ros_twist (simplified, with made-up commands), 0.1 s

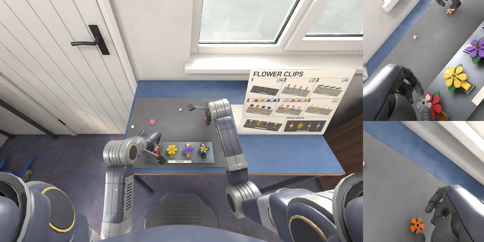R 529 -135 24, 0 0 -100, 99 -16 0, 23, tips 17 21 107, 16 73 108, 6 43 74, -10 40 66, -21 39 60. L 351 113 53, 0 0 -100, -95 31 0, 14, tips 18 -27 107, 18 -65 108, 7 -45 62, -10 -42 56, -22 -42 51. Base. Head 0 56. Camera 103 0 628, 56 0 -83, 0 -100 0

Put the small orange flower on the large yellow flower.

right_twist: {linear: {x: 0.010, y: 0.008, z: -0.047}, angular: {x: 0.00, y: 0.00, z: 0.00}}
right_gripper: {position: 0.023}
right_thumb: {thumb_x: 0.000, thumb_y: 0.000, thumb_z: 0.000}
right_index: {index_x: 0.000, index_y: 0.000, index_z: 0.000}
right_middle: {middle_x: 0.000, middle_y: 0.000, middle_z: 0.000}
right_ring: {ring_x: 0.000, ring_y: 0.000, ring_z: 0.000}
right_little: {little_x: 0.000, little_y: 0.000, little_z: 0.000}
left_twist: {linear: {x: 0.009, y: -0.001, z: -0.014}, angular: {x: 0.00, y: 0.01, z: -0.35}}
left_gripper: {position: 0.000}
left_thumb: {thumb_x: 0.000, thumb_y: 0.000, thumb_z: 0.000}
left_index: {index_x: 0.000, index_y: 0.000, index_z: 0.000}
left_middle: {middle_x: 0.000, middle_y: 0.000, middle_z: 0.000}
left_ring: {ring_x: 0.000, ring_y: 0.000, ring_z: 0.000}
left_little: {little_x: 0.000, little_y: 0.000, little_z: 0.000}
cmd_vel: {linear: {x: 0.000, y: 0.000}, angular: {z: 0.00}}
head: {pan: 0.00, tilt: 0.00}
